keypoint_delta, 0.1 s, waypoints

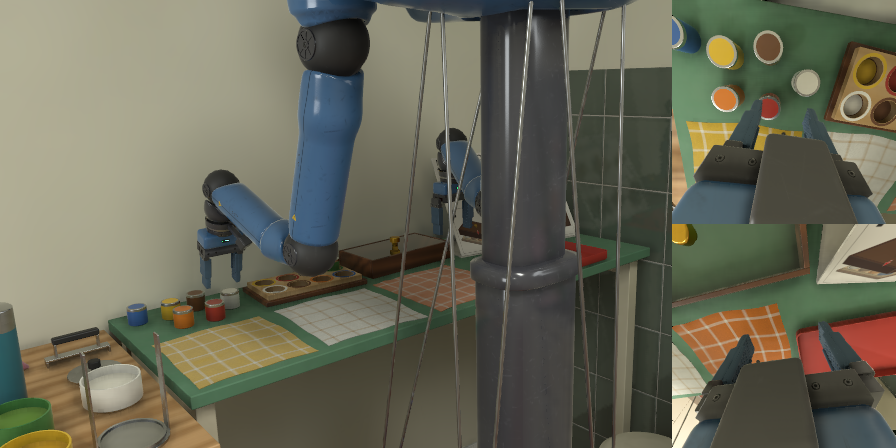R 286 427 1761, 0 100 1, 84 0 55, 94. L -284 448 1475, -13 97 23, 86 -1 51, 60. Base. Camera 537, -1 22 97, 100 6 0

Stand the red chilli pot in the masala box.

R500500501500500498500501498 L485554482497500498497498498 B500500500
